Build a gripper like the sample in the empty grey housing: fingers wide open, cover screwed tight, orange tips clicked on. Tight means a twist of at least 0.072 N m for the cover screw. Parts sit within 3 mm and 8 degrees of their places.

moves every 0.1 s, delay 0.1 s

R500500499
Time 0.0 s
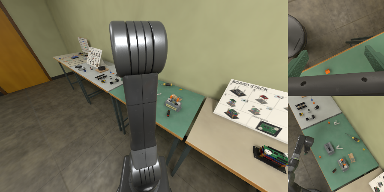C538 R471585389459591498449479584110e500510299

B503502500
B512509500
B523517500
R498501503 B533525500
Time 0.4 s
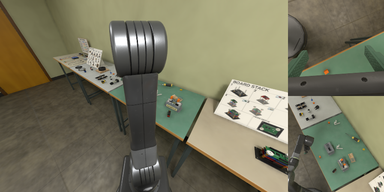C537 R470585389459591498449479584110e500510299

B541531499
B546534499
B548535500
B547535500
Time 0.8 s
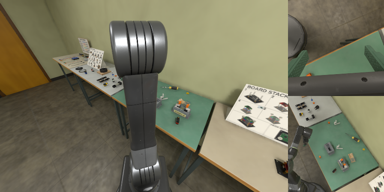C538 R471585389459591498449479584110e502510297

B542532499
B535526499
B526519500
B516512500
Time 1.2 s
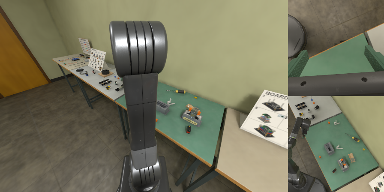C538 R471586388460591498449480584110e501510298

hold
hold
hold
hold
